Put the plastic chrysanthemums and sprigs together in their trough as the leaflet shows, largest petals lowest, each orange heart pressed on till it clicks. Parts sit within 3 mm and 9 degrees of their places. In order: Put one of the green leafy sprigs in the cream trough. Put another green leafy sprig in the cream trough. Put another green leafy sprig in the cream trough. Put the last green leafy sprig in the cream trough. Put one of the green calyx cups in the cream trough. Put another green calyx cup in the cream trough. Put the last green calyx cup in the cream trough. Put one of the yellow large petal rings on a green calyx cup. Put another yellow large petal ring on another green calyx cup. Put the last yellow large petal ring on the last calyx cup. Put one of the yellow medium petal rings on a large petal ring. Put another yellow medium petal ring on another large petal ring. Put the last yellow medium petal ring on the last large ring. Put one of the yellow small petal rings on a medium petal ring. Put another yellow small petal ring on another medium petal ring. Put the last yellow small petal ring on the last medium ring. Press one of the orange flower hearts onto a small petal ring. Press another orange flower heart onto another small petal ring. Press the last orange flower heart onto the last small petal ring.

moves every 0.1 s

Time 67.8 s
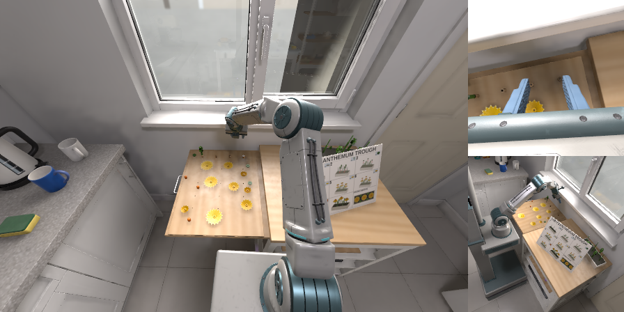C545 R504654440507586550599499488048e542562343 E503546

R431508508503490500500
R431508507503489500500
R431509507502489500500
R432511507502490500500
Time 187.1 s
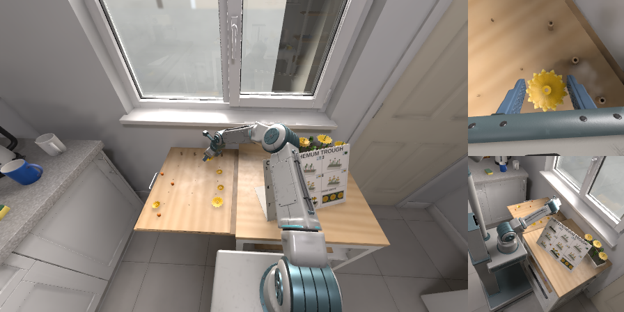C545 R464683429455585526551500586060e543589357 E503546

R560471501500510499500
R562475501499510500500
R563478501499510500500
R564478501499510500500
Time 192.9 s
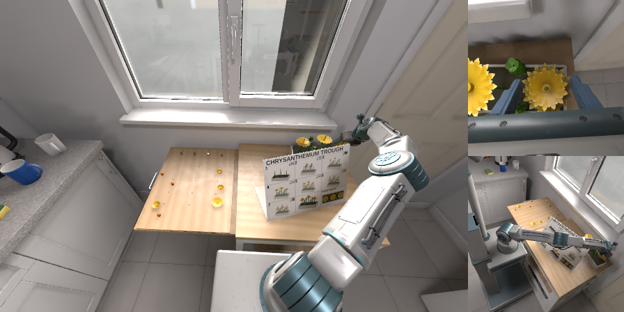C545 R654658432502585552600500496071e612590324 E503546

hold
R500489500
R499478499
R494465497
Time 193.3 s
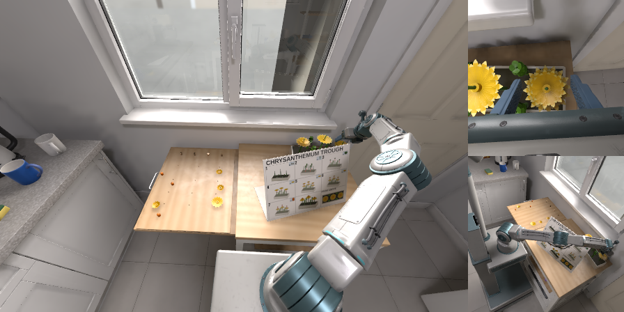C545 R654652431502585552600500496071e612588324 E503546

R488459492499501500500
R476456483499503500500e492453476
R464458474499504500508
R455463467499505500500
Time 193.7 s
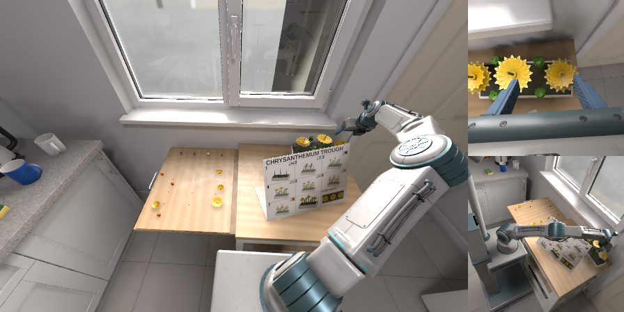C545 R642634424505586551600499491079e608569315 E503546

R451468465498505501500
R449473464498505501500
R448476462498506501500
R447481460498506501500
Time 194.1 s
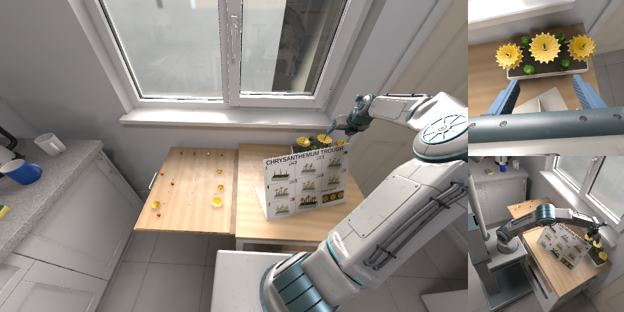C545 R621623408509587549599500483079e594545301 E503546

R447485459498506501500
R447490458498506501500
R446494458498506501500
R446498458498506501500
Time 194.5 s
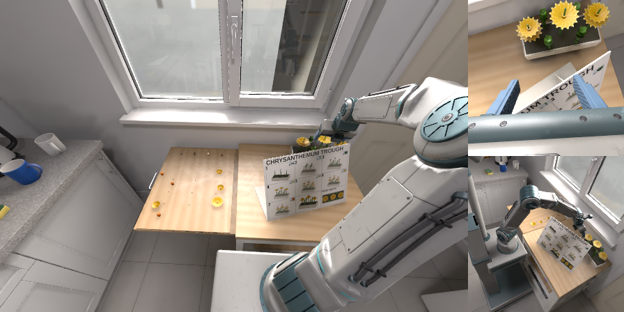C545 R599619390512588546597500474079e573530288 E503546

R447502458497506501500
R447506458497506501500
R445509459498506501500
R445512460498506501500
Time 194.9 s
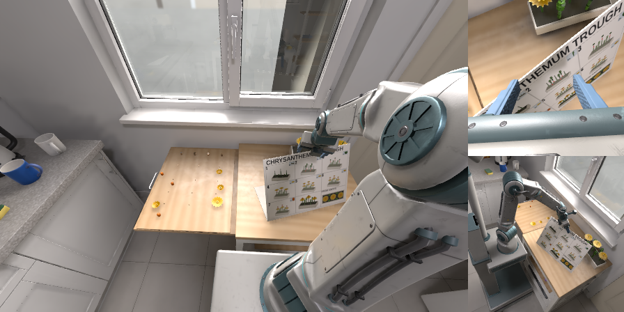C545 R577622373516589542594500466079e550523277 E503546

R445513462498506501500
R444516466497506502500e452500478
R442518469497506502500e456503481
R442522475497507501500
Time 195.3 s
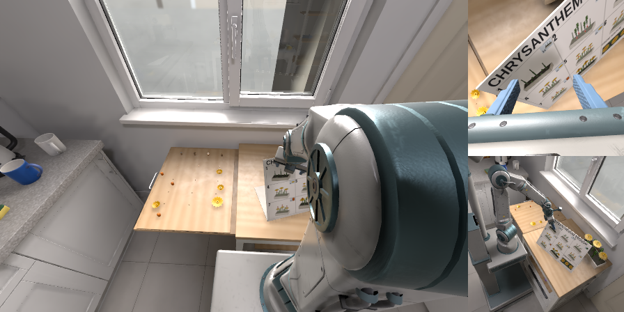C545 R553629358518591538590500457079e529523267 E503546

R442525481498506501500
R448527489498506501500
R453526495498505501500
R455527501499505502500e463512517
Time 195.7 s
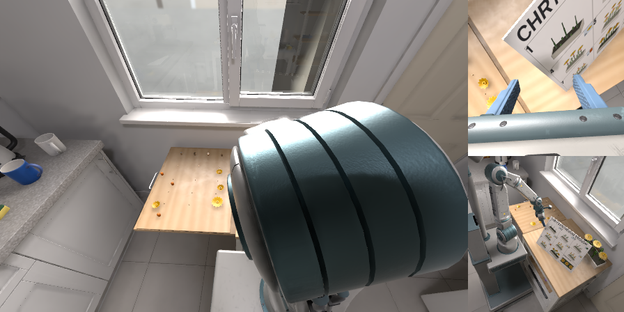C545 R531639354521592534586499449079e516526268 E503546

R451532505499505502500e449520520
R447538508498506501500e445526524
R445541510498506501500e448530525
R446541511499506502500
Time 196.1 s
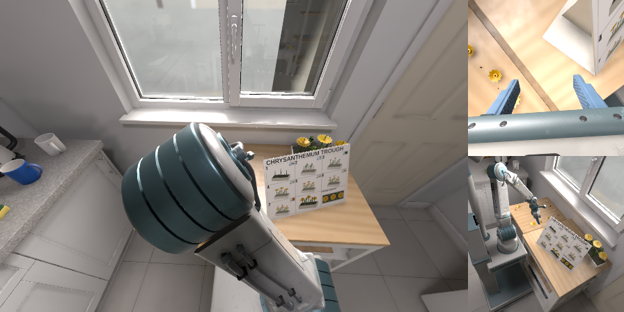C545 R510655357523593530581499442079e493536277 E503546

R447541511499506502500
R448542512499506502500
R450544512499505502500
R456544510499504502500
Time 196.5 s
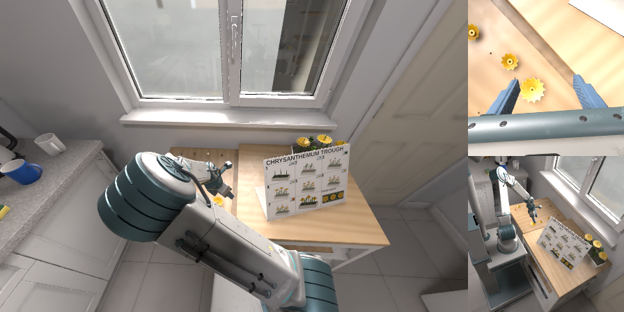C545 R489674361524593526576499435079e474553285 E503546

R467542508500503502500
R479537506500502502500
R491528504
R497518502
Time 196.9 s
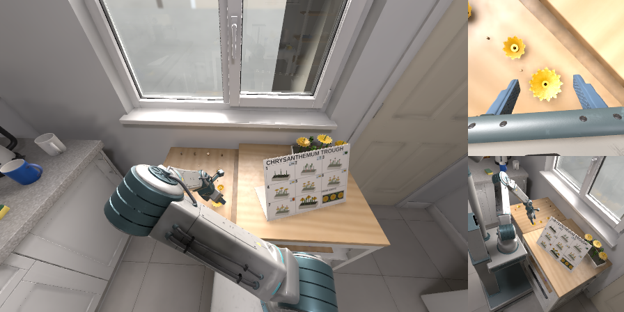C545 R481688362524594525573499432079e466566290 E503546

R499508500
R499502500
hold
hold
hold
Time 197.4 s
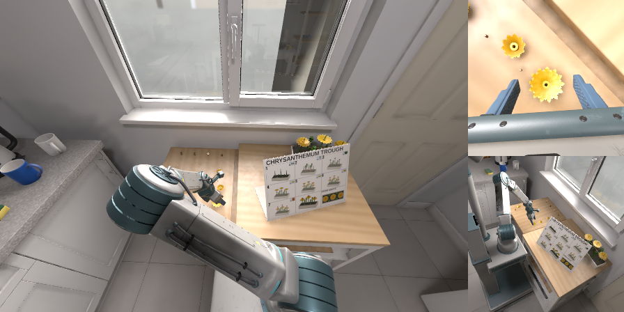C545 R481689362523594525574500433079e465567292 E503546

R500508501
R500517501
R501519501
R500515500
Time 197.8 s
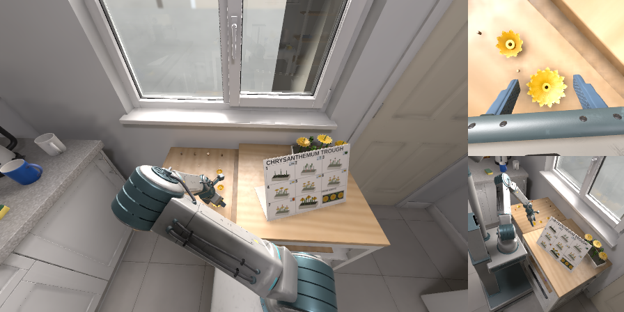C545 R481696363523594525574500432079e464571294 E503546

R501510500
R500505500
R500502500
hold
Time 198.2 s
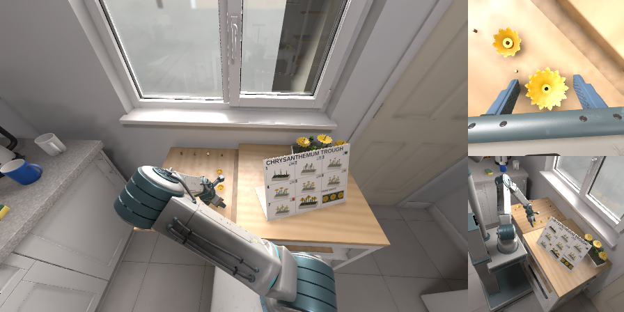C545 R481698363523594525574500433079e463573296 E503546

R500500500500500500460
R500500500500500500460
R500500500500500500460
R501500500500500500490
R501500500500500500490
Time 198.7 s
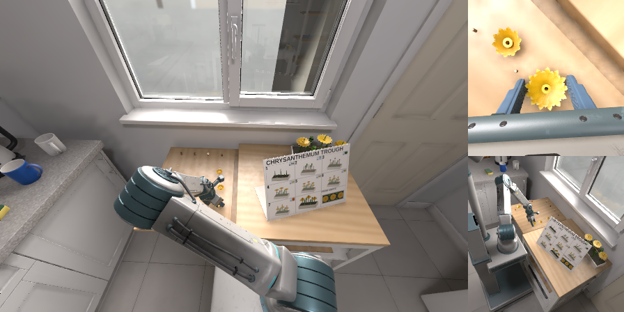C545 R481698363523594525574500433060e463573296 E503546

R500500500500500500490
hold
hold
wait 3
Re503497503
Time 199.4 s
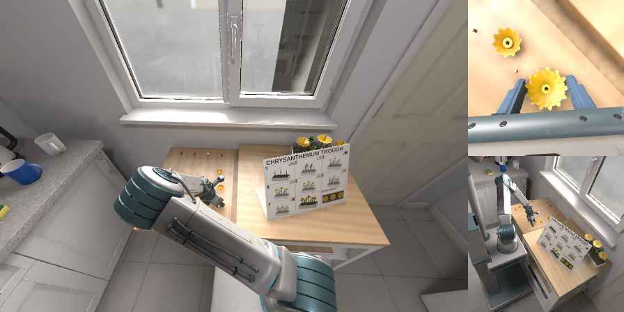C545 R481698363523594525574500433060e463573296 E503546

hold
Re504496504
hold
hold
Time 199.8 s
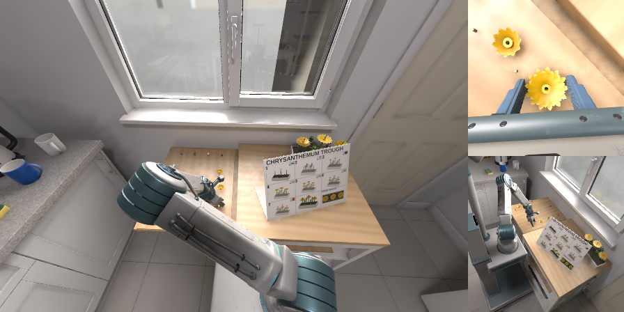C545 R481698363523594525574500433060e465572297 E503546

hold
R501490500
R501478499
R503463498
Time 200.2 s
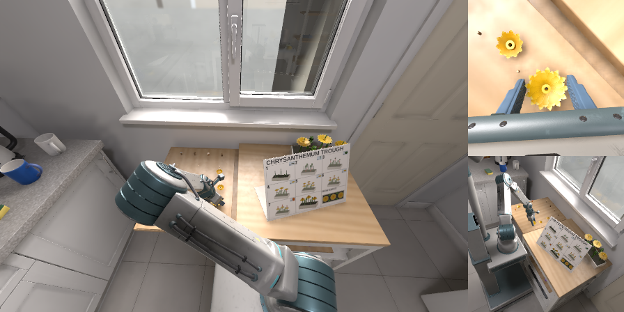C545 R481693363523594525574500433061e466569295 E503546

R507452497
R514442495e523460476
R519438493e529457474
R524437492
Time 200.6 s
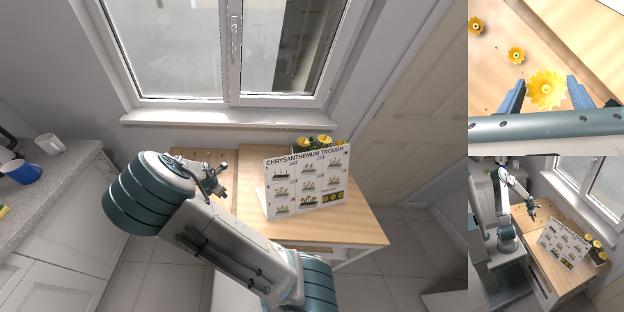C545 R486671361522594525574500433060e475552285 E503546

R527438492499499500500
R531439491
R534440491
R537442491500500499500e549468473
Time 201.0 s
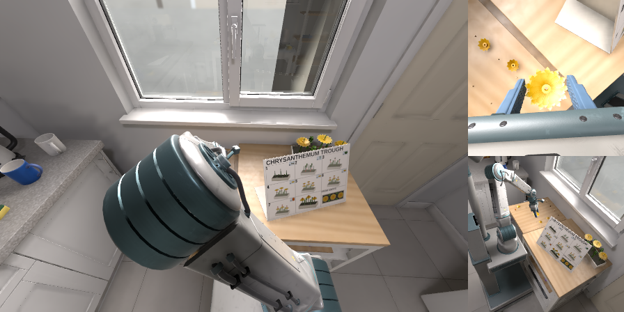C545 R497648358522594525575500434060e492536273 E503546

R541446492500499499500
R546454494
R548462496
R553470499500499499500
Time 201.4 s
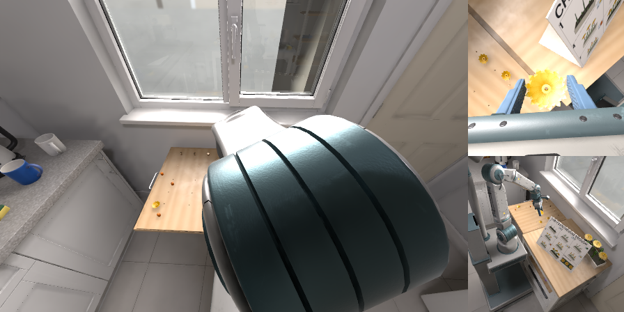C545 R515627355521594525575500434060e515526265 E503546

R560476503
R566483506500499500500
R568488509
R568491512
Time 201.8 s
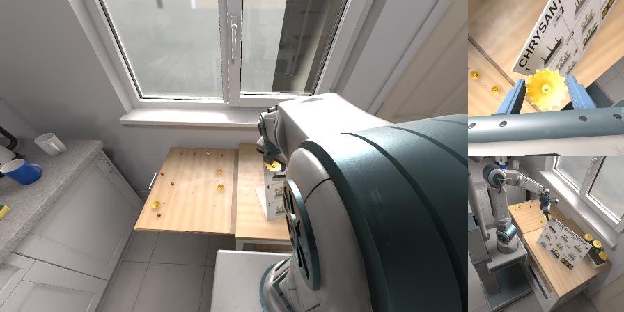C545 R540619357521595525577500436060e525523264 E503546

R568492515500500499500
R567492518500499499500
R566491520
R565492524
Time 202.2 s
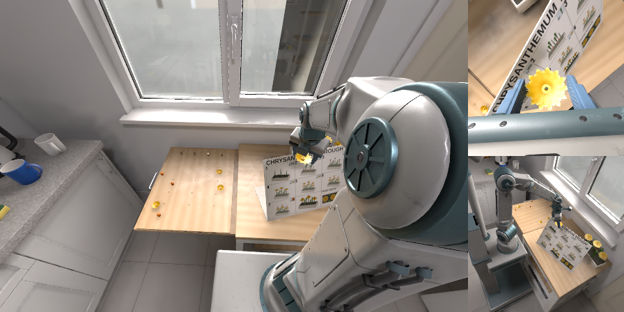C545 R572615364521595524577500436060e540522272 E503546

R563493528500499500500
R561495533e559510526
R558496538e560515528
R553498543500499499500e557521532
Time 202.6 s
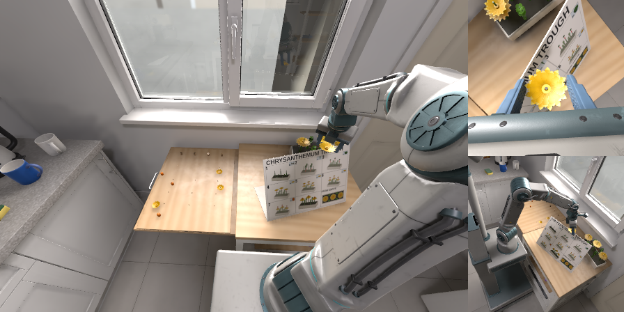C545 R594614376520595524578500437060e564526283 E503546

R548501549e552526538
R542504554e545532543
R537507558
R532511561501499500500
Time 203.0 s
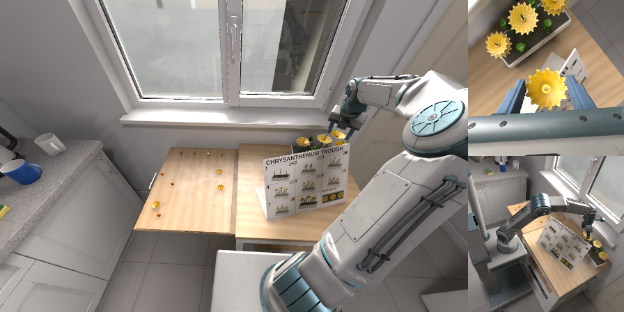C545 R616615399520595523578499438060e584539301 E503546

R527515563
R522522561501499499500
R518528559501499499500
R512533548
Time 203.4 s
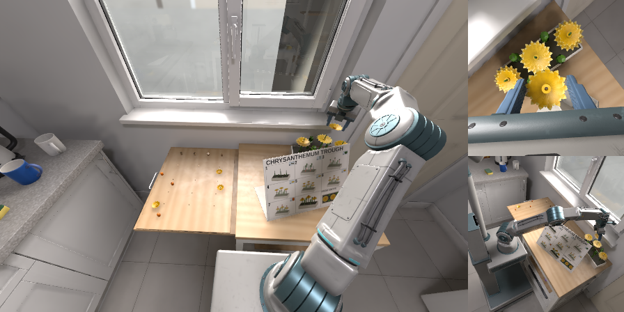C545 R625623421519595523579499438060e591561325 E503546

R507537533
R503532517
R500524507
R499514502
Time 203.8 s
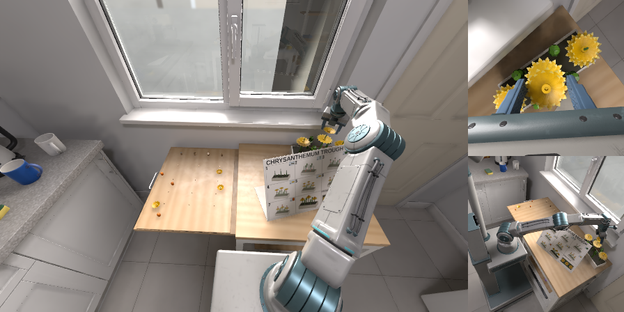C545 R628638433520595524579499439060e592573334 E503546

hold
hold
R499499500500499500500
Re504501499
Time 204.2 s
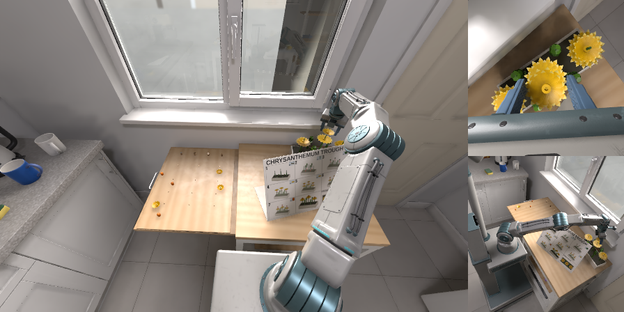C545 R628640433520595524579499439060e592573334 E503546

R500500500
hold
R500501500
R500503500
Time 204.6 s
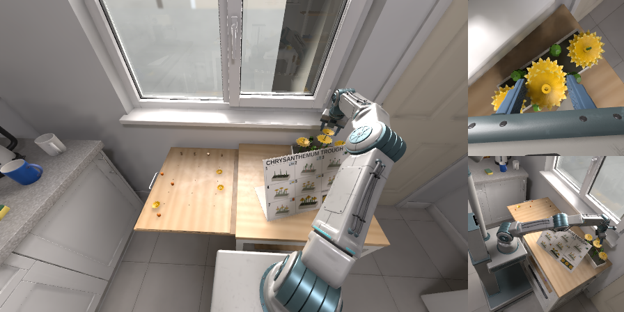C545 R628640433520595524579499439060e593574334 E503546

R500505501
R500506501
R500505501
R501504501
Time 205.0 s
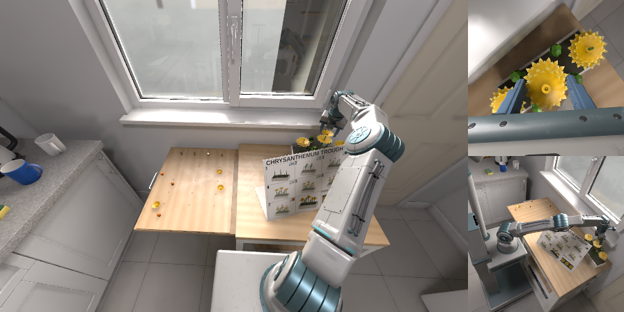C545 R628643433520595524579499439060e593575334 E503546

R501503502
R501502502
R501501501
R500501500
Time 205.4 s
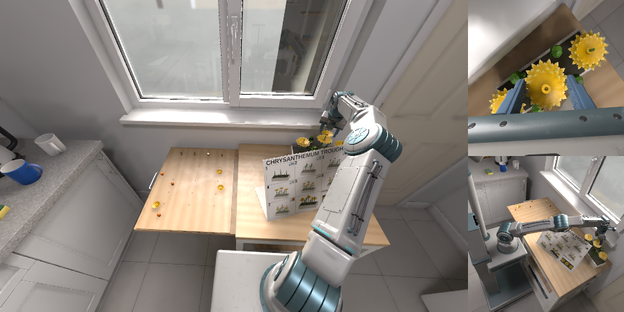C545 R629644434520595524579499439060e593576335 E503546

R500502500
R500504500
R500506500
R500507499
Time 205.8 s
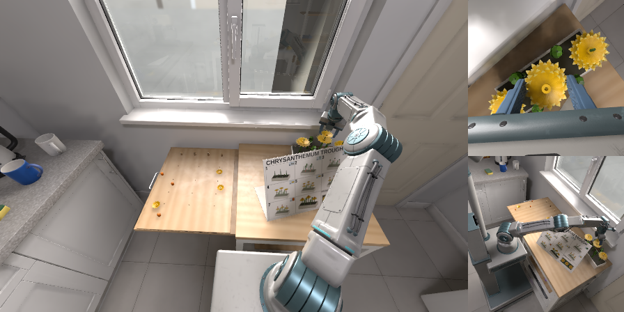C545 R629644434520595525579499439060e593576335 E503546

R500500500500500500500
hold
hold
hold
hold
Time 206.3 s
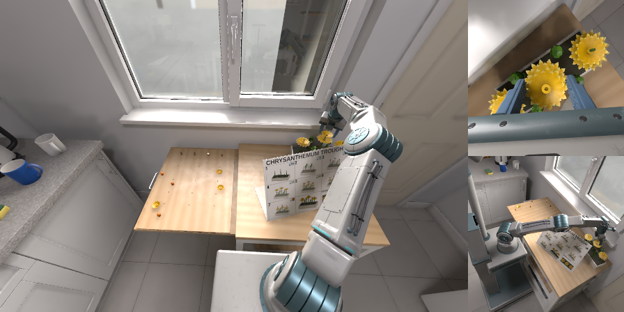C545 R629644434520595525579499439060e593576335 E503546

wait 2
R500502500
R500505500
R500507499
R500510499
R500501501500500500500
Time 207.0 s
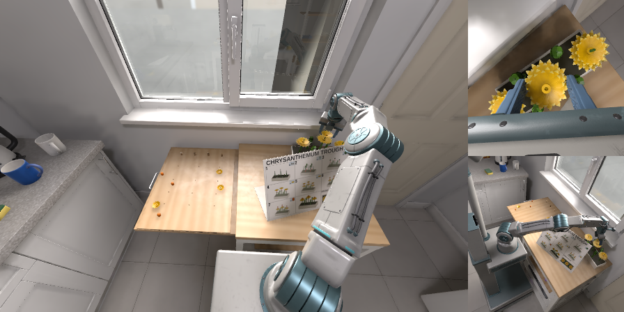C545 R629644434520594526579500439060e593575335 E503546

R500501500499500501500
hold
hold
hold
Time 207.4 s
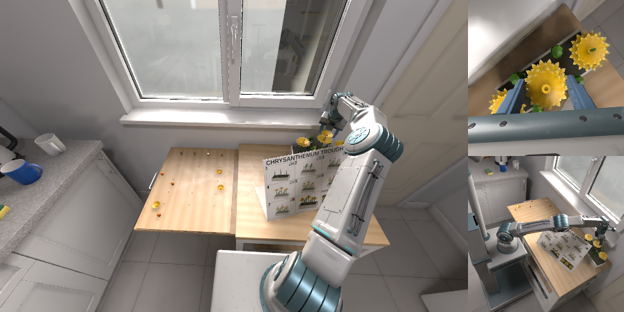C545 R629644434520595525579500439060e593576335 E503546

hold
R500501500499500500500
R500499500
R500498500
R501498501500500499500
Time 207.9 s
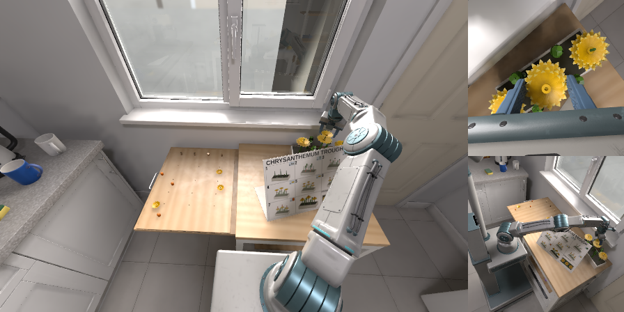C545 R629644434519595524579499439060e593576335 E503546

R502499502501500498500
R501502502
R501504500
R500505500
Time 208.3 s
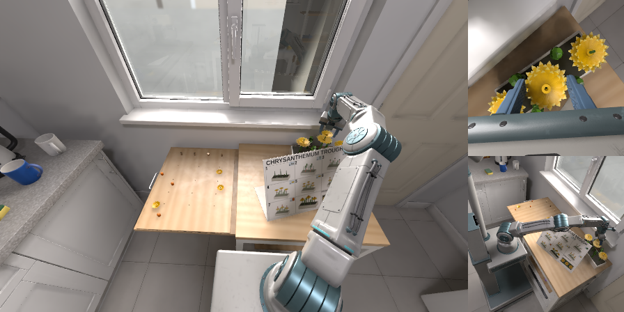C545 R629645434521594525579498439060e593576335 E503546

R500506500
R500507500
R500506500
R500506500
